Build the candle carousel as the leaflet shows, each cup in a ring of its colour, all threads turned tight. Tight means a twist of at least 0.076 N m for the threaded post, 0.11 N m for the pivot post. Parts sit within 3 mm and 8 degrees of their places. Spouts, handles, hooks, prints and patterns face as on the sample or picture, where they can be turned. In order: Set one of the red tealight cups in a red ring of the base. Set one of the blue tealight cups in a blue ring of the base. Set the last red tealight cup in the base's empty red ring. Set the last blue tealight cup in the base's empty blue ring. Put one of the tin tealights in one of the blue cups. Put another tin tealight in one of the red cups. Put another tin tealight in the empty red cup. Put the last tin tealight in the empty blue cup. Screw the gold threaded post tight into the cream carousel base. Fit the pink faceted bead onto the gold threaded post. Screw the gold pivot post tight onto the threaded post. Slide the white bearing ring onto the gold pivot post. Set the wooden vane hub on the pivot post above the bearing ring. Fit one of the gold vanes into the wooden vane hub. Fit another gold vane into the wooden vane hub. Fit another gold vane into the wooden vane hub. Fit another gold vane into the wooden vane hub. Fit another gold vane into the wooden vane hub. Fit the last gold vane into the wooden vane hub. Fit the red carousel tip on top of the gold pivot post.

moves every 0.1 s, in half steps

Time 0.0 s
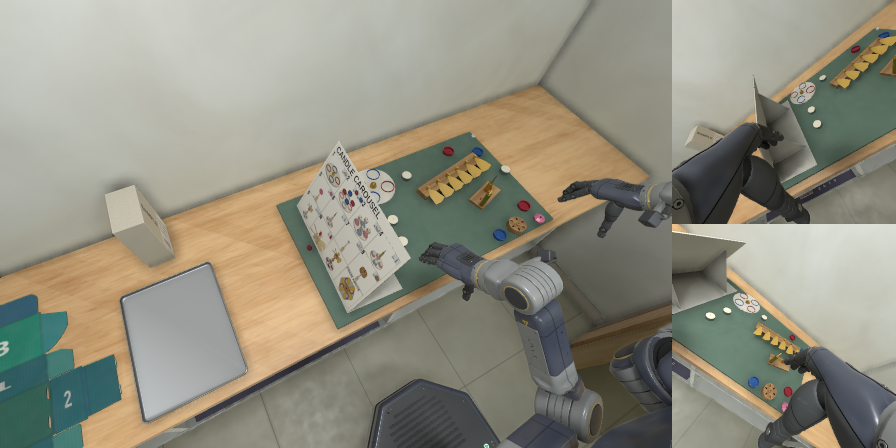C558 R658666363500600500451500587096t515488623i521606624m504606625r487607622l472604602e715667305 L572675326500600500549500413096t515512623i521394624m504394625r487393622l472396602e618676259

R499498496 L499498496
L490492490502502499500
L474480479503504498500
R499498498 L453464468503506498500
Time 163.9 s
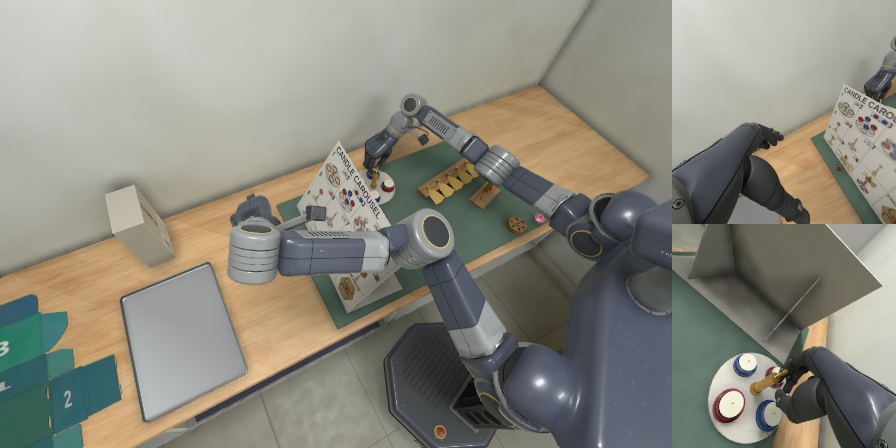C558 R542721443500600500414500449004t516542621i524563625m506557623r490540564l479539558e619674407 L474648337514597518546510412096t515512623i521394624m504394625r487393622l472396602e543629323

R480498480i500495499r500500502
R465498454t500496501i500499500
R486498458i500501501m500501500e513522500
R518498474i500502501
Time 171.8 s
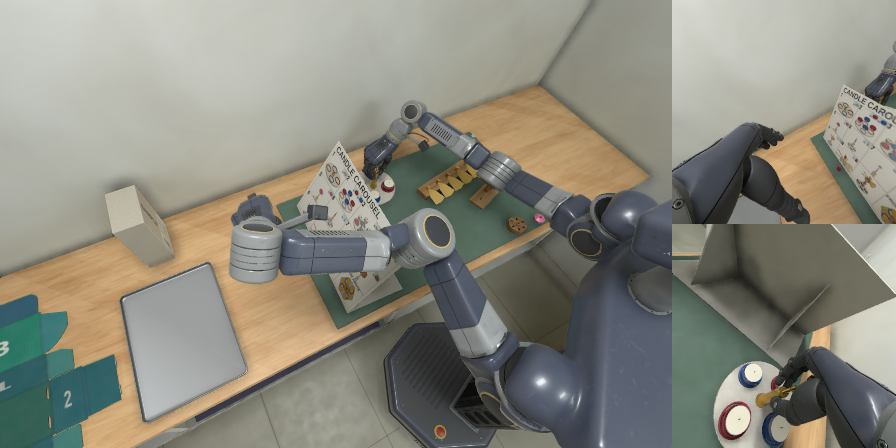C558 R542721436500600500414500449015t518532625i523562625m507562625r490540566l478539560e623680407 L474648337514597518546510412096t515512623i521394624m504394625r487393622l472396602e544629323

hold
R503498498t498503499
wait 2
Rt498502500
Rt498501500
Rt499499500i500496500m500496500
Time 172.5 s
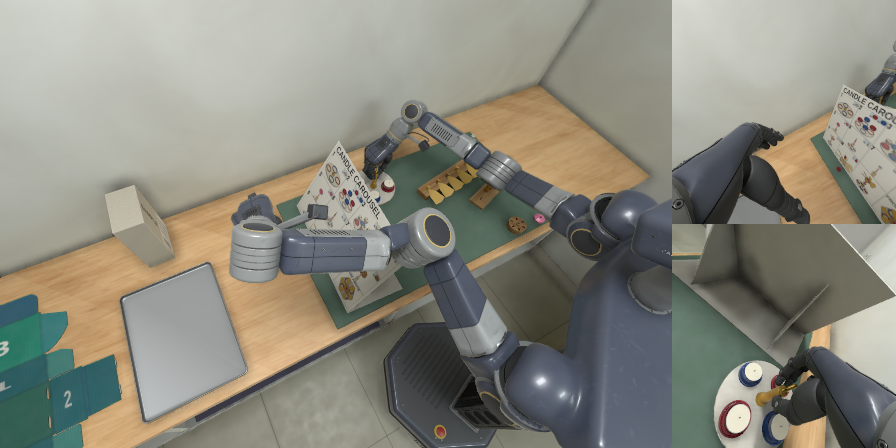C558 R542721437500600500414500449014t516533624i523562625m507562625r490540566l478539560e624680407 L474647337514597518546510412096t515512623i521394624m504394625r487393622l472396602e544629323

hold
R502498499500502500500i500496500m500495500
Ri500501500m500495500
R503500498500502500500m500495500
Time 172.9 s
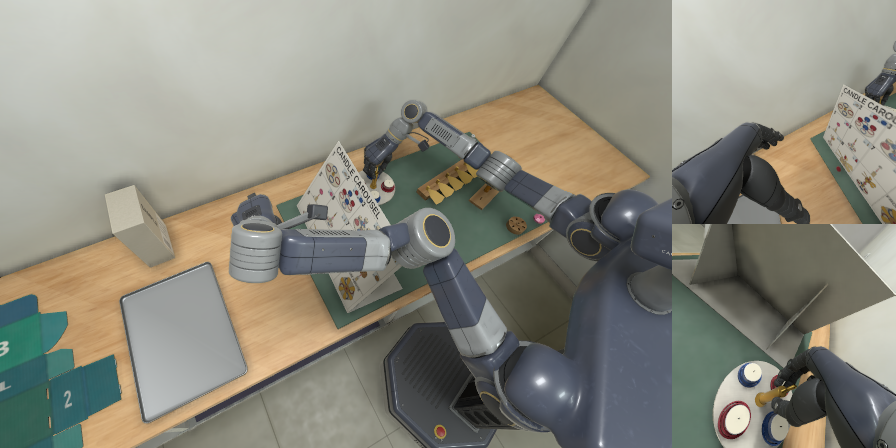C558 R542721437500600500414500450012t515531624i524559625m507558626r490540566l478539560e624680407 L474648337514597518546510412096t515512623i521394624m504394625r487393622l472396602e544629323

Rt501515496i499493498m499494497r500500499l501500499
R504502499500506500500t503527489i498486495m499489493r500500497l501500497
R503502498500516500500t503528489i498486495m499488493
R503502498500536500500t503527488m499488493r500500497l501500497e534528502
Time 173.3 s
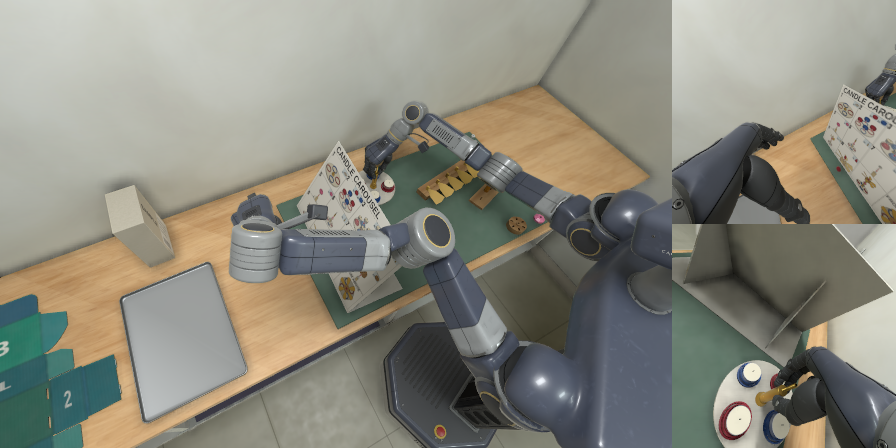C558 R542721437500600500411500455008t515534624i524558625m506557625r490540564l479539557e625682407 L474648337514597518546510412096t515512623i521394624m504394625r487393622l472396602e544629323

R503502498500560500500t504530487i497485494m499485492r500500497l501500498
R502502499500578500500t505533483i496483492m499483490r500500497l500500498
R502502499500586500500t507536481i496481491m499481489r500500497l500500498
R502502499500588500500r500500497l500500498
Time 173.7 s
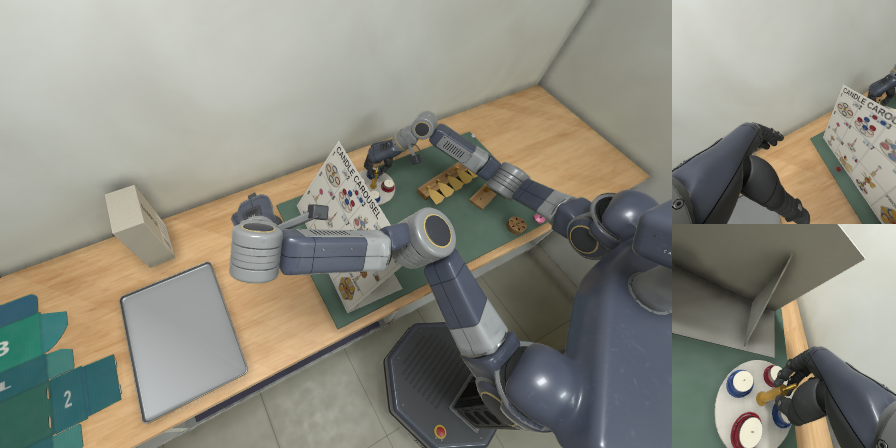C558 R543722437500600500400500508001t512537622i526557625m503551622r490540560l479540555e636692407 L475647337514597518546510412096t515512623i521394624m504394625r487393622l472396602e544629323

R499500498500588500500t510535481i493479490m502489494l500501498
R493498498501586502500t508533482i490485493m501491496r500501498l500501498e490510493
R493498500503584500500l500501498
R493498500503578500500t508533482i490480491m499488494
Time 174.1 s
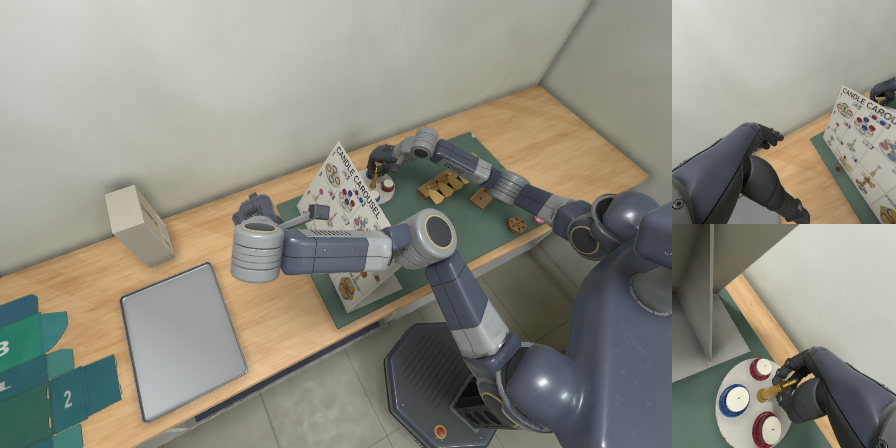C558 R543722436500600500425500566000t512541622i525562626m505548621r491540558l479541552e636696404 L475647337514597518546510412096t515512623i521394624m504394625r487393622l472396602e543629323

R496498501500568500500i494472489r499501499l500501499
R495498496500548500500
R494498495502522499500i490478491r499501499
hold
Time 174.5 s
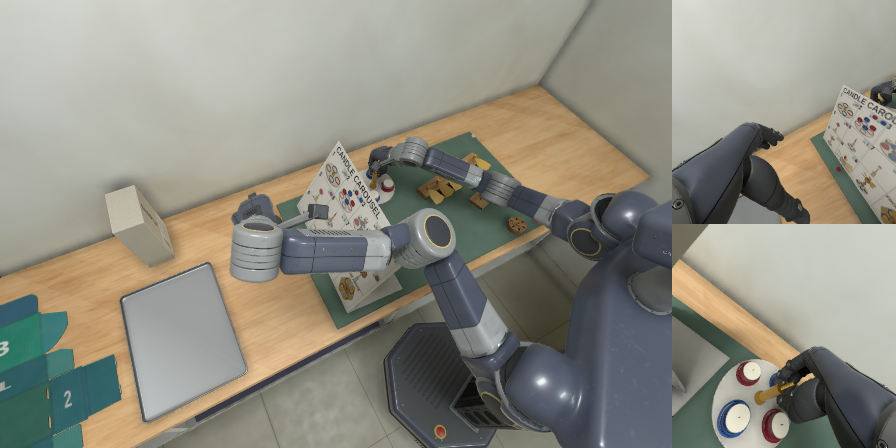C558 R543722437500600500453500588000t511539623i527559627m506547621r490541557l478541551e630695403 L474647337514597518546510412096t515512623i521394624m504394625r487393622l472396602e543629323

R496500495500500500500
Rt509537480i490477490m498488493r500502499
Rt504520492i493488496m499494497r500501500
R495498496t500499500i500499500m500499500r500499500
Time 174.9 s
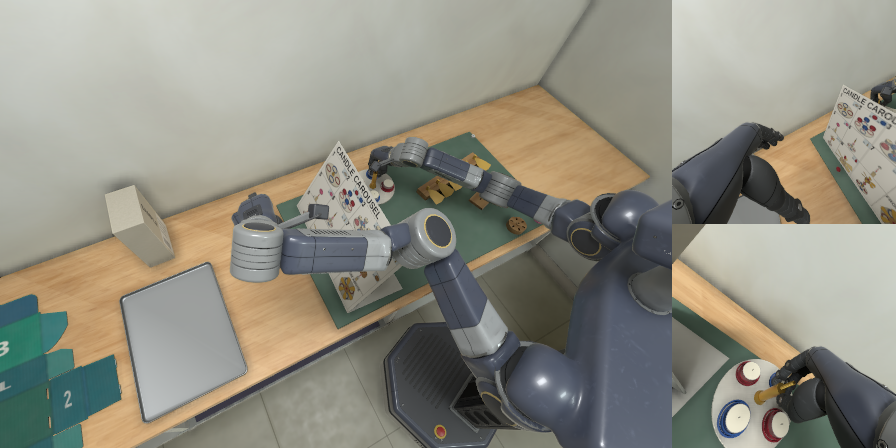C558 R543722437500600500454500589000t511539623i527559627m506547622r490543556l478542551e630695403 L475647337514597518546510412096t515512623i521394624m504394625r487393622l472396602e543629323

Rt500498500i502500500m500501500r500499500
R496496495t501498500i501502500m500503500
Rt500498499i500504499m500505500
Rt501494500i500509499m501513502r500499502l500499501
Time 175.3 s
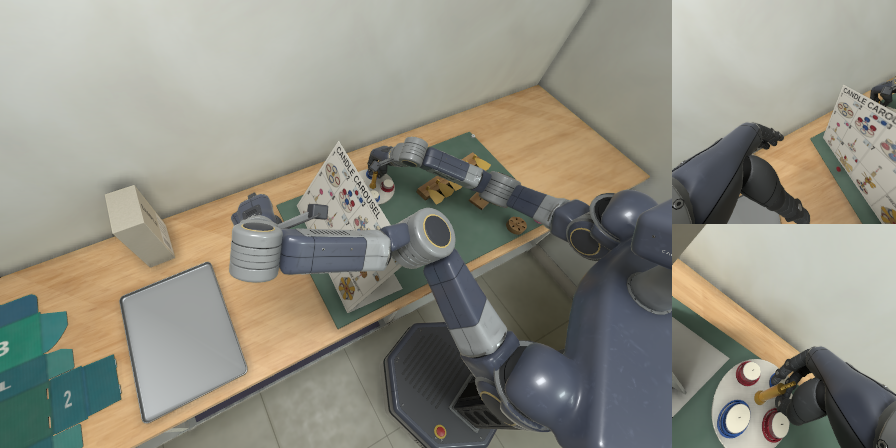C558 R543722437500600500454500589004t511535623i529560627m506548621r490542556l478542551e630695403 L474648338514597518546510412096t515512623i521394624m504394625r487393622l472396602e543629323

R496494495500480500500t503490501i498507499m501518504l500500503
R498496497500446500500t503494501i497504499m501520504r500499506l500499503e528498511
R499498498500424500500i496500500m500515503l501497504
R503498500500416500500i497499500m500503501l501498505
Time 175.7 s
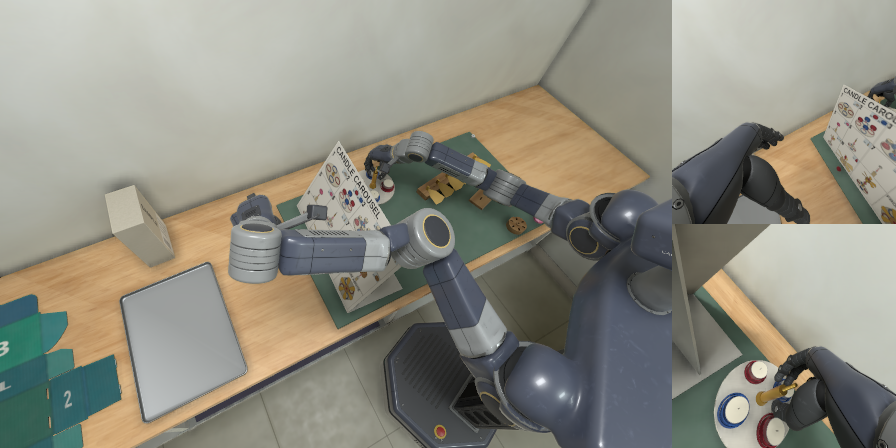C558 R542721437500600500427500568025t514528624i526567625m507570625r490540562l478540555e635695404 L474647337514597518546510412096t515512623i521394624m504394625r487393622l472396602e543629323

R503498500500416500500i498499500m499496500r500500502
R502496499501416502500t501500501r500500502l500501503
R502498499500416503500r500500502l500500502
R502498499498416501500r500500502
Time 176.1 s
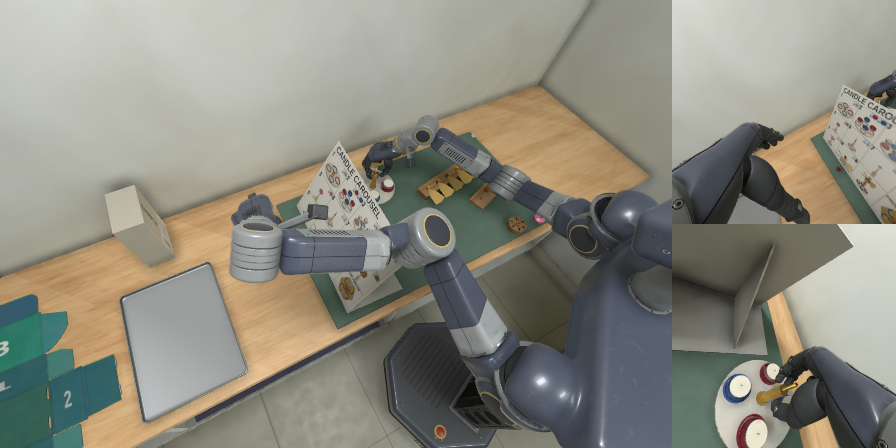C558 R542721437500600500401500511023t515528625i524566625m506566625r490540564l478539559e636692407 L474647337514597518546510412096t515512623i521394624m504394625r487393622l472396602e544629323

R500498497500416500500r500500502
R500498497501418502500
R500498497501434502500
R502498496501466502500i499500500
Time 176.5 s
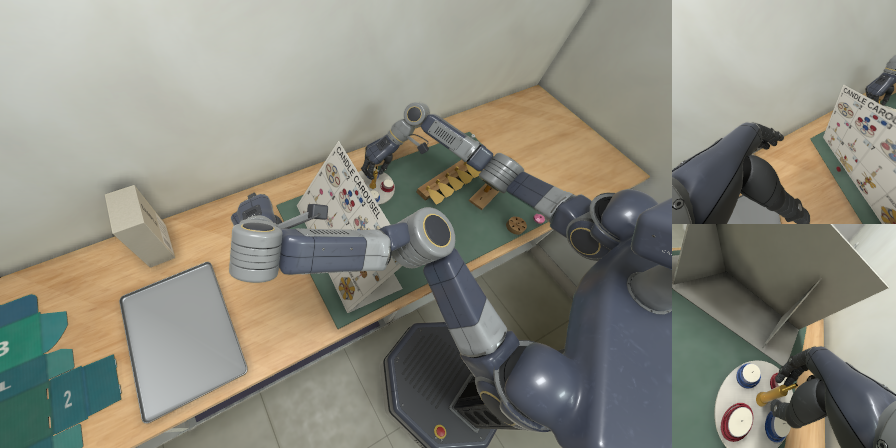C558 R542721437500600500411500454023t515528625i524566625m506566625r490540566l478539560e625681408 L474648338514597518546510412096t515512623i521394624m504394625r487393622l472396602e544629323

R503498498
hold
hold
hold
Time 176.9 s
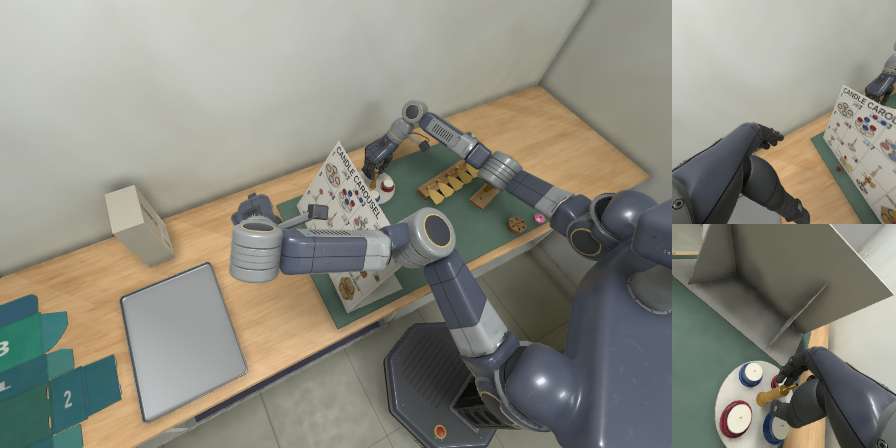C558 R542721437499600500413500451023t515528625i523566625m506566625r490540566l478539560e624681408 L474647337514597518546510412096t515512623i521394624m504394625r487393622l472396602e544629323

hold
R500500500t500506500i500495500m500495500
R500500500
R499500498500510500500t500506500i500495500m500495500
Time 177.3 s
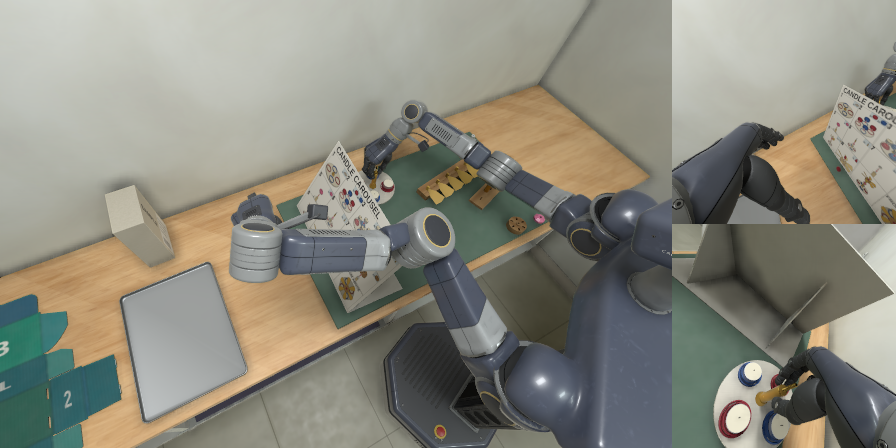C558 R542721437500600500413500452014t515532625i523562625m506562625r490540566l478539560e624680408 L474648337514597518546510412096t515512623i521394624m504394625r487393622l472396602e544629323

R502500499500524500500t500506500i500495500m500495500e521514504
R504500499500552500500t500501499i500495500m500495500
R503500498500580500500t501506498i500497499m500499499
R502500496500592500500t502513495i499494497m500497497r500500497l501501498
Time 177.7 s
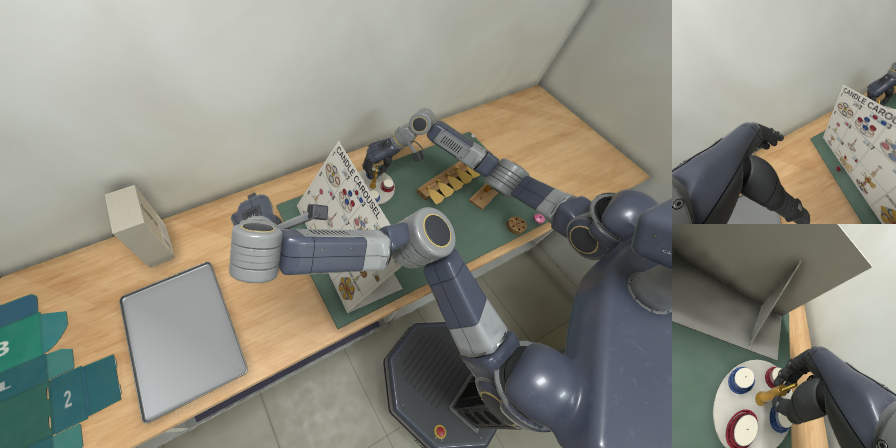C558 R542722437500600500400500495010t514534624i524560626m506558625r490540566l478539560e633688408 L474647337514597518546510412096t515512623i521394624m504394625r487393622l472396602e544629323

R500498497500596500500t503521493i498491496m500494496e521548482
R499498498500598500500t504522492i498489496m500492496r500500497l501500497
R499496498500598500500t506521492r500500497l501500497
R499496498500600500500t508521492i497489496m499492497r500500497
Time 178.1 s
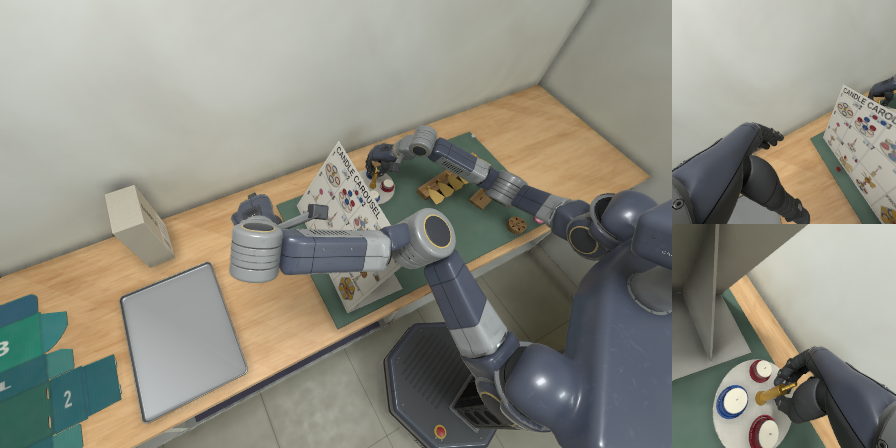C558 R542722437500600500423500564005t510537623i525559625m506556623r490540562l479539556e636696404 L474647337514597518546510412096t515512623i521394624m504394625r487393622l472396602e543629323

R499496498500598500500t510520492m499494498r500500497l500500498
R499496498501566502500t511520492i497488495r500500497l500500498
R498494497501526502500t512520492m500499500l500500498
R496494498500506500500t513520492m501501500r500501497l500501498
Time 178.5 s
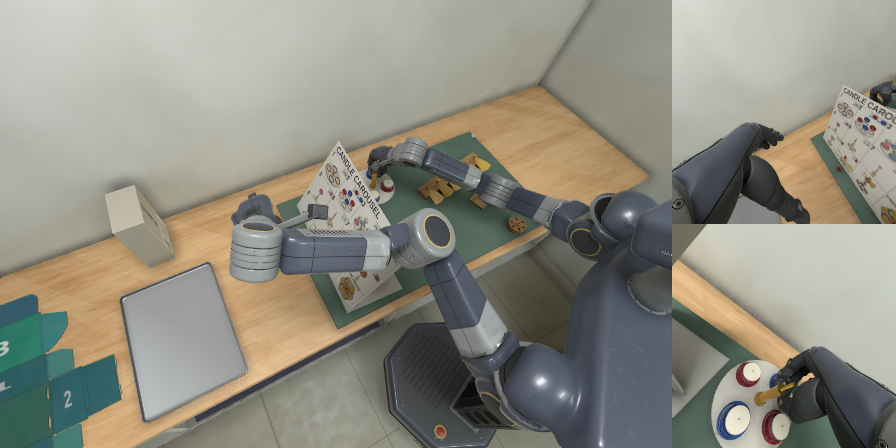C558 R542722437499600500454499589002t509538623i524559625m505552622r490540559l479540554e629697401 L474647338514597518546510412096t515512623i521394624m504394625r487393622l472396602e544629323

hold
Rt512517494i497489496l500500499
Rt505507498i499495498r500500501
Rt500499500i500501500r500499501l500499501
R499494498t500498500i500502500m500501500
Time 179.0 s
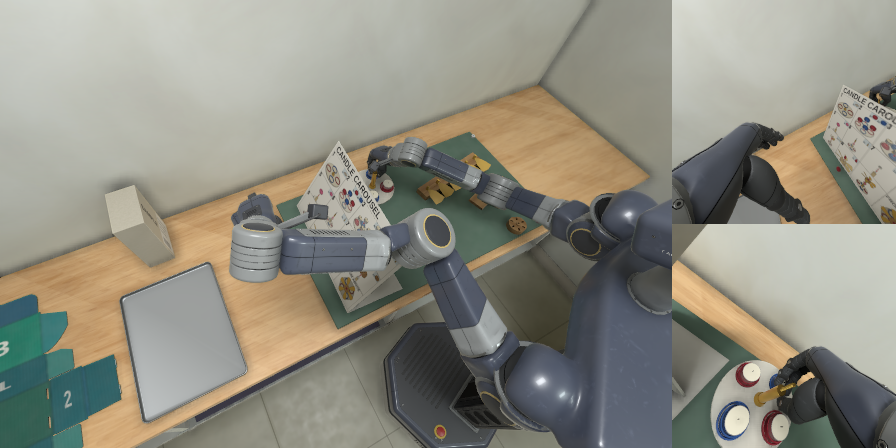C558 R542722437499600500454499589005t508536623i525559625m506553622r490540558l478540553e629696401 L474647337514597518546510412096t515512623i521394624m504394625r487393622l472396602e544629323

Rt500498500i500503500m500503500
Rt501497500i500504500m499504501
R500498497499498498500t504494500i500504500m500509502r500500502l501500502
R500498497499470498500t506493500m500509502r500499503l501499502
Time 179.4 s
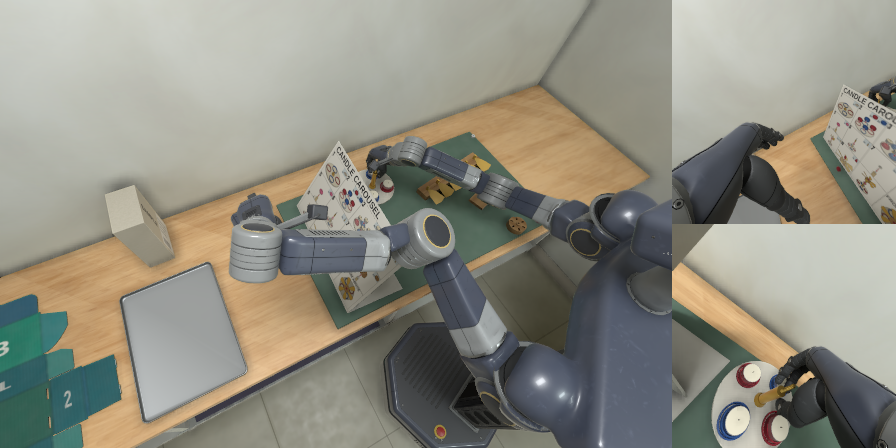C558 R541721437500600500450500587015t510531623i524564625m506560623r490540560l479539554e628696402 L474648337514597518546510412096t515512623i521394624m504394625r487393622l472396602e543629323

R502500499500436500500t506495501m500507502r500501504l501500505e534502512
R504500499500420500500t503498501i499501500m500503501r500501504l500500504
R504498499500416500500t501500501r500501503
R503498500500416500500m500501500r500500502
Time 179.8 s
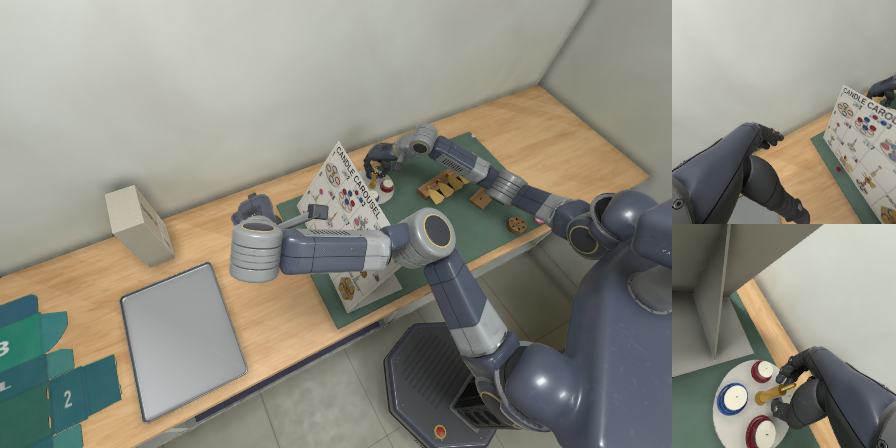C558 R542721437501600500410500544022t515528624i524565625m506564625r490540564l479539559e635696404 L474647337514597518546510412096t515512623i521394624m504394625r487393622l472396602e544629323

R502498499500416500500r500500502l500500501
R502498499501416502500
R502498499501416502500
R500498497500418500500
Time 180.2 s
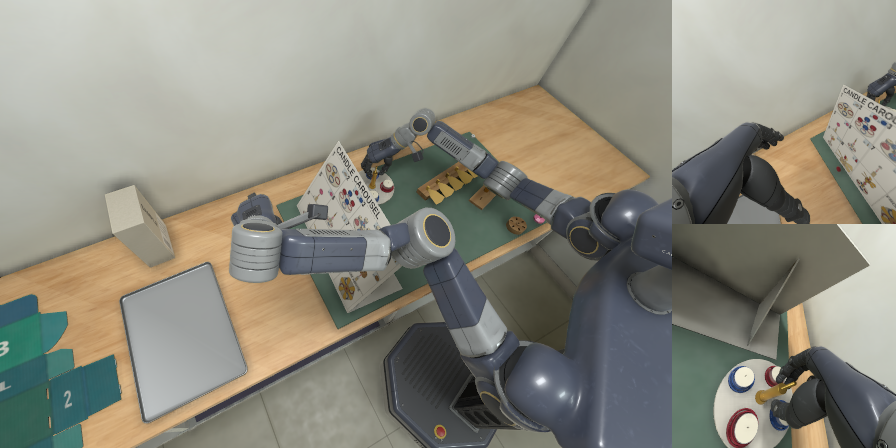C558 R542721437500600500402500482022t515528625i523565625m506565625r490540566l478539559e633690407 L474648337514597518546510412096t515512623i521394624m504394625r487393622l472396602e544629323

R500498497500420500500
R500498497500442500500
R502498496501476502500
hold
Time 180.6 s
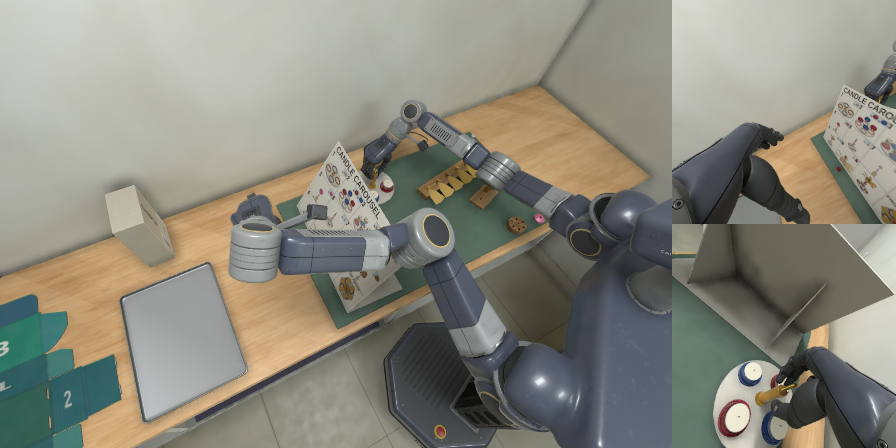C558 R541721437500600500413500450022t515528625i523565625m506565625r490540566l478539559e623680407 L474648337514597518546510412096t515512623i521394624m504394625r487393622l472396602e544629323

R504500499500500500500
hold
R502498499
hold
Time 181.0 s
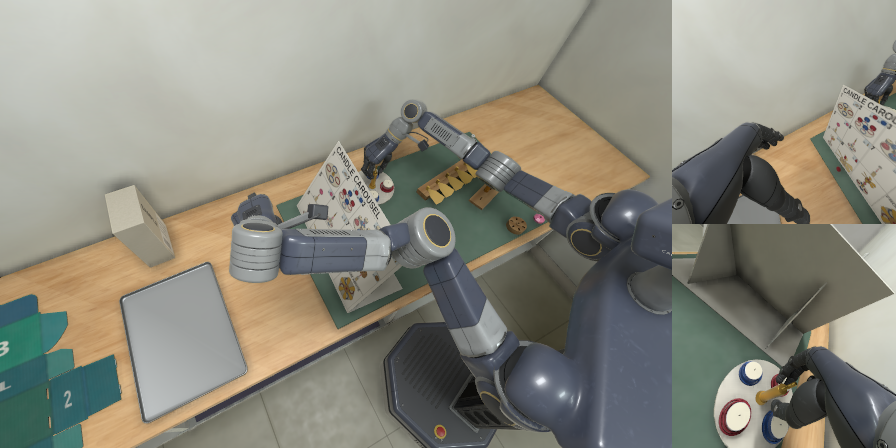C558 R542721437500600500413500450022t515528625i523565625m506565625r490540566l478539559e623680407 L474647337514597518546510412096t515512623i521394624m504394625r487393622l472396602e544629323

hold
R501500494t500502500
R501500492500504500500t500506500i500496501m500496501
R501500492500516500500
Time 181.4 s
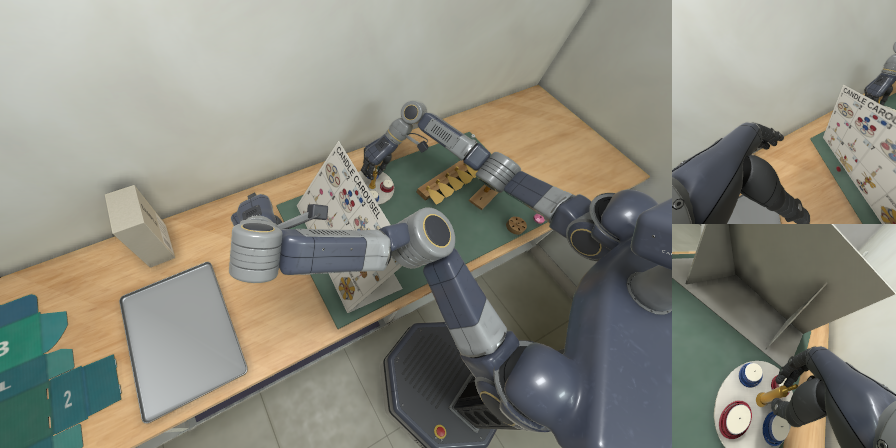C558 R541721436500600500412500453017t515531625i523564626m506563625r490540566l478539559e623681407 L474648337514597518546510412096t515512623i521394624m504394625r487393622l472396602e544629323

R502500496500530500500t500505500i500495500m500496500e530524503
R500500497500536500500t501500500i500493500m500494500
R500498497500538500500t501502499i500498499m500499499
R500498497500538500500t501510497i499496498m500496498r500500499l501500499
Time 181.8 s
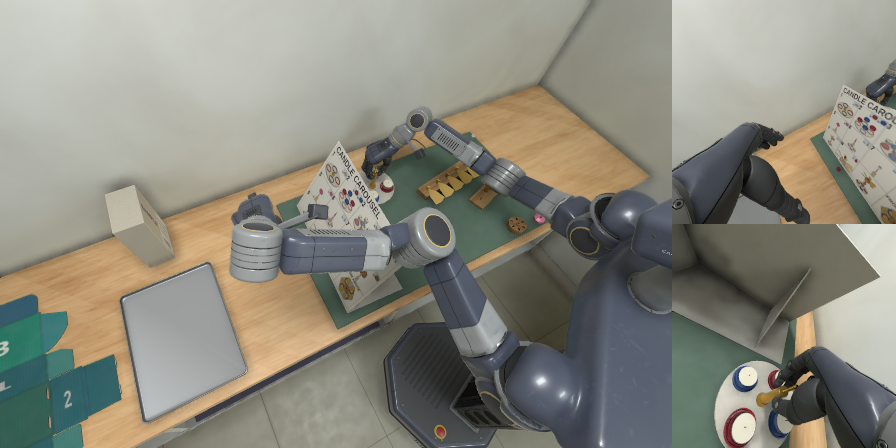C558 R541721436500600500402500478012t515532625i524558625m506560625r490540566l478539559e630687407 L474647337514597518546510412096t515512623i521394624m504394625r487393622l472396602e544629323

R500498497500538500500t502521493i499493497m500493496r500500497l501500497
R500498497501538502500t503529488i498488495m500488494
R499498498501538502500t503525490i498490496m500489495r500500497l501500497
R499496498500538500500t504526489i498490496m499488494r500500497l501500497
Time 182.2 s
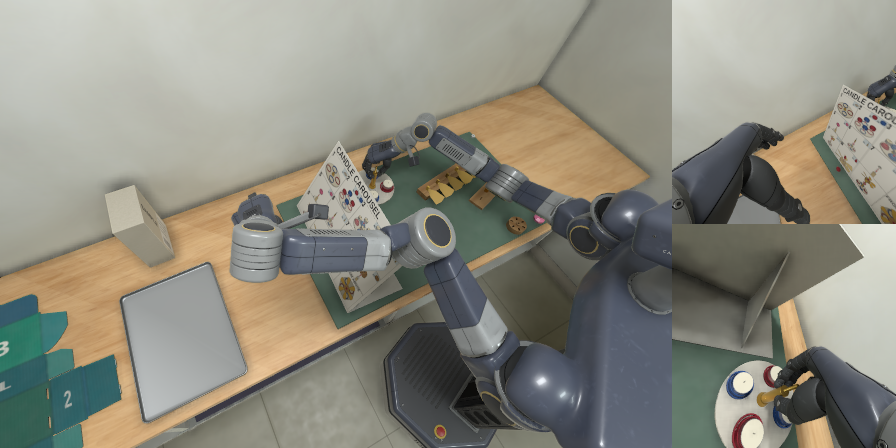C558 R541722436500600500400500507007t513535624i523556624m507559625r491540562l479539556e635692406 L474647337514597518546510412096t515512623i521394624m504394625r487393622l472396602e544629323

R499496498500536500500
R497498500500538500500t507526489r499500497l500500498e506504498
R497496500500538500500r499500497l500500498
R497496500501538502500
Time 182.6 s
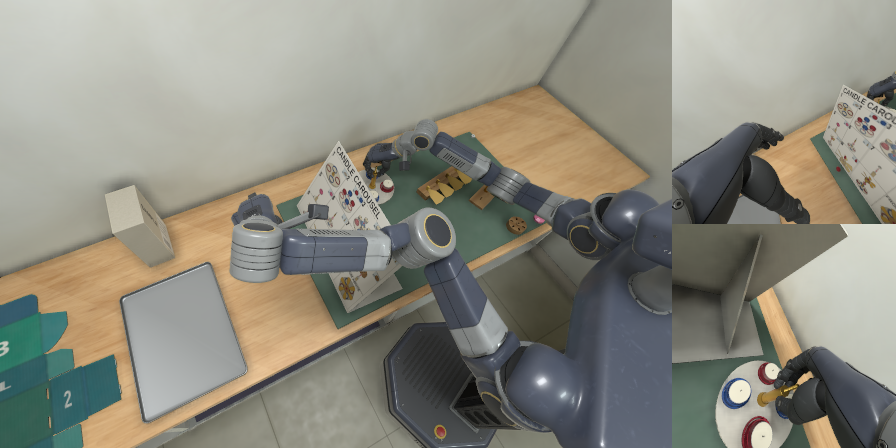C558 R541722436500600500406500535006t510535624i524555624m506559624r490540559l479539553e636694405 L474647337514597518546510412096t515512623i521394624m504394625r487393622l472396602e544629323

R497496500501538502500t510526489r500501498l500501498
R498496501500538500500
R498496501500538500500
R498496501502538499500t513525489i498494497r500501499l500501499
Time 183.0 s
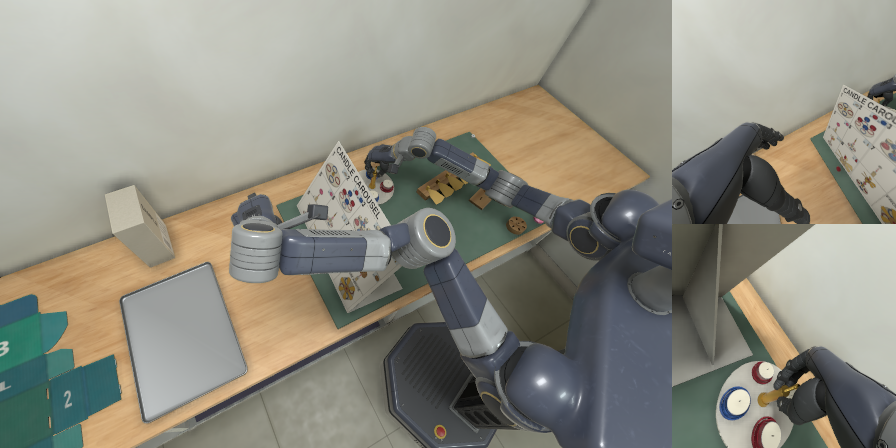C558 R541722436499600500420500560005t508536623i524553624m506560625r490541557l479540552e635696404 L474648337514597518546510412096t515512623i521394624m504394625r487393622l472396602e544629323

R498496501502538499500
R500496503500540500500t516524490i498495498m500487494r500501499
R500496503500540500500e477490500
R501496502502538499500t518525489m499486493r499502499l500501500
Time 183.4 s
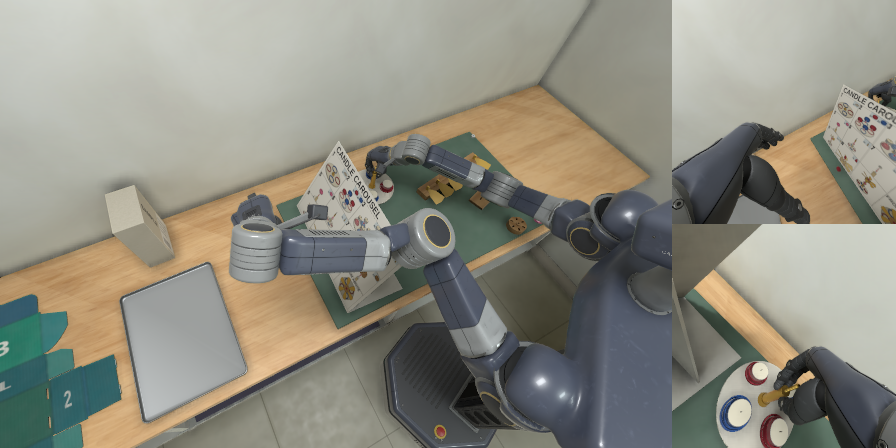C558 R540722436499600500440500580005t507537623i524553623m506560625r490542556l478541551e632696403 L474648337514597518546510412096t515512623i521394624m504394625r487393622l472396602e544629323

R501496502502536499500
R501496504500524500500t517524490
hold
Rt496519492i498492497m501487495
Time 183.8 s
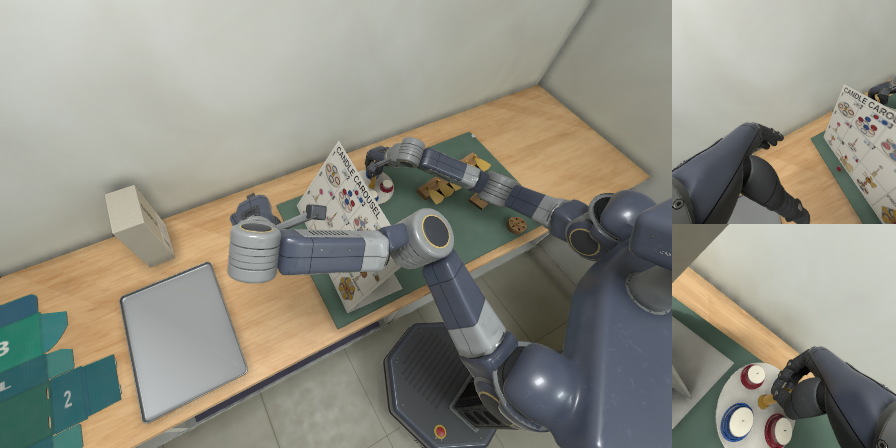C558 R540722437499600500452499588000t525546620i523556624m504557624r489543556l478542551e628695402 L474648337514597518546510412096t515512623i521394624m504394625r487393622l472396602e543629323

Ri498489496m501489495
Rt496515493i498489496
Rt494508496i499494497m500494496r500499502l500499501
R507494500t492494501i500503500m501502499r500499504l501499503
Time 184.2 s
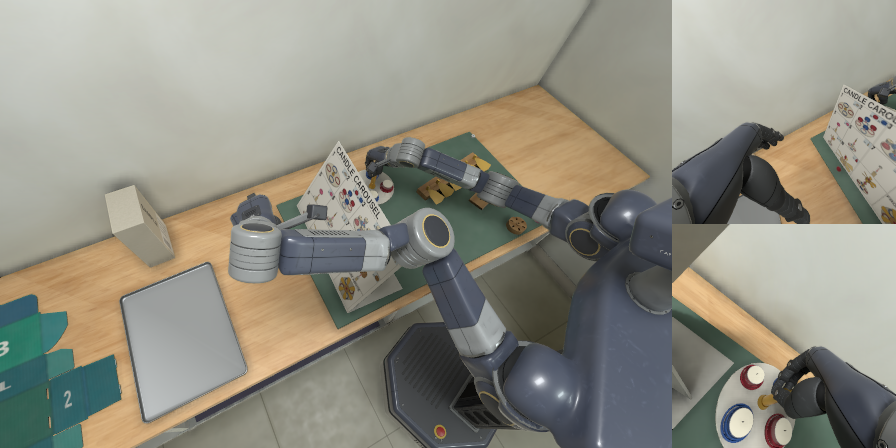C558 R540722436499600500452499588000t524546621i523556624m505558624r490542557l478541552e628695402 L474648337514597518546510412096t515512623i521394624m504394625r487393622l472396602e544629323

R505494504t491484503i501509501m501507501r501497507l501497506
R504496509t490482503i501509501m501508501r500498508l501498507
R506498508t491483503
R506500505500494497500t491488501r500500502
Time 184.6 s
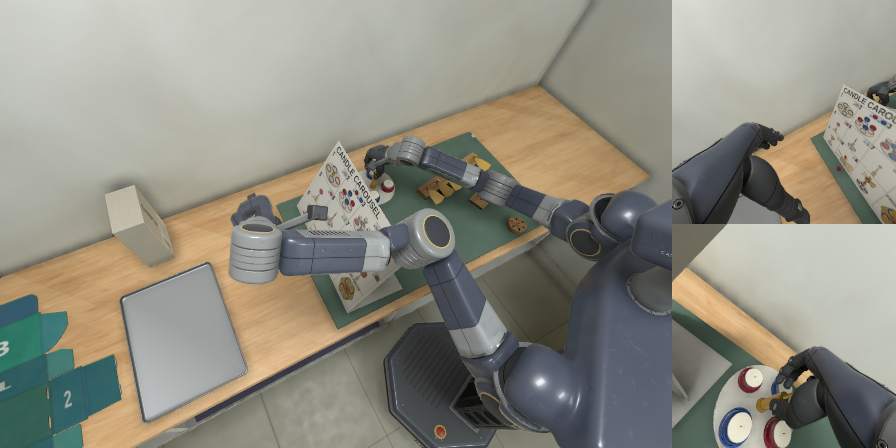C558 R540721437499600500452499587024t515526625i524565625m506566625r490540565l479539559e628694402 L474647337514597519546510412096t515512623i521394624m504394625r487393622l472396602e544629323

R505500504500466497500t493494500r500500501l500500501
R503500500499434498500
R503500498500418500500t501503500m500499500r500500501
R502498499500416500500t504505500e525490514
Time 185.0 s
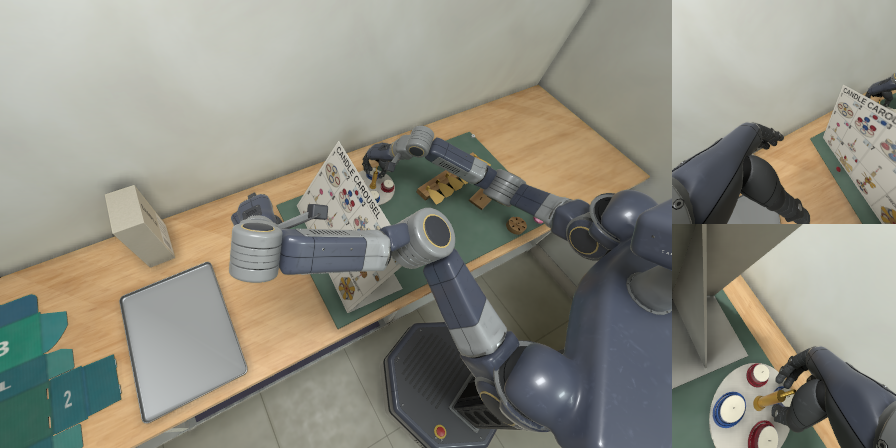C558 R540721438500600500416500554026t512524624i524565625m506566625r490540566l478539559e634695404 L474648338514597518546510412096t515512623i521394624m504394625r487393622l472396602e544629323

R502498499500418500500t504505500
R502498499498418501500
R502498499498416501500t501503500
R502498499501416502500t501503500
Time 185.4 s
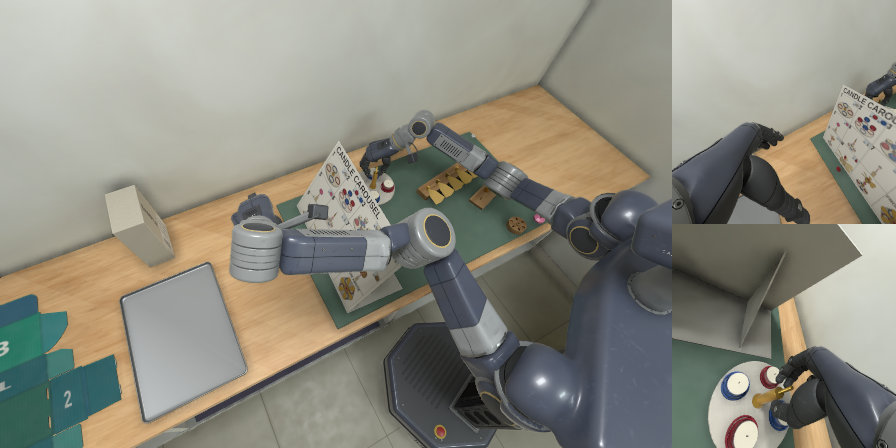C558 R540721438500600500400500494022t515528625i524565625m506565625r490540566l478539559e633690407 L474648337514597518546510412096t515512623i521394624m504394625r487393622l472396602e544629323

R502498499501420502500t500502500
R500498497500426500500t500500499
R500496497501450502500t500499500
R502498496501480502500
